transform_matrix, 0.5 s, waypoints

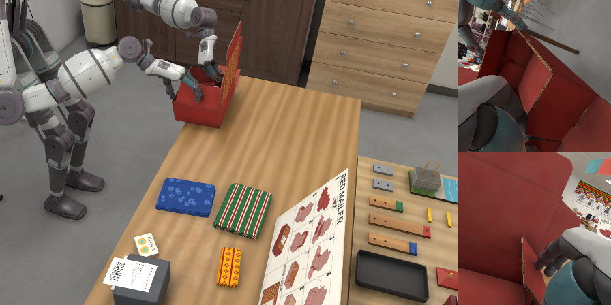R 646 -105 102, 40 12 -91, 91 -20 37, 103, tips 22 -4 153, 30 120 155, 6 119 154. L 712 126 48, 56 0 -83, 0 100 -1, 0, tips 15 -46 152, 26 -63 154, 7 -63 152. Base. Camera 1076 -1407 1050, -14 73 -66, 97 25 8
right matrix: 0.136 0.908 0.395 0.646 0.973 -0.197 0.119 -0.105 0.186 0.369 -0.911 0.102; gripper: 0.103; thumb: 0.022 -0.004 0.153; index: 0.030 0.120 0.155; middle: 0.006 0.119 0.154
left matrix: -0.829 -0.005 0.559 0.712 -0.008 1.000 -0.003 0.126 -0.559 -0.007 -0.829 0.048; gripper: 0.000; thumb: 0.015 -0.046 0.152; index: 0.026 -0.063 0.154; middle: 0.007 -0.063 0.152
base: 0.000 0.000 0.000

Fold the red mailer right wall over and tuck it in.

right matrix: 0.113 0.957 0.268 0.658 0.991 -0.130 0.045 -0.099 0.078 0.261 -0.962 0.091; gripper: 0.100; thumb: 0.022 -0.002 0.154; index: 0.031 0.119 0.155; middle: 0.006 0.120 0.155
left matrix: -0.841 0.000 0.541 0.713 -0.001 1.000 -0.002 0.126 -0.541 -0.003 -0.841 0.033; thumb: 0.025 -0.073 0.141; index: 0.029 -0.043 0.146; middle: 0.007 -0.059 0.150
base: 0.001 -0.001 0.000
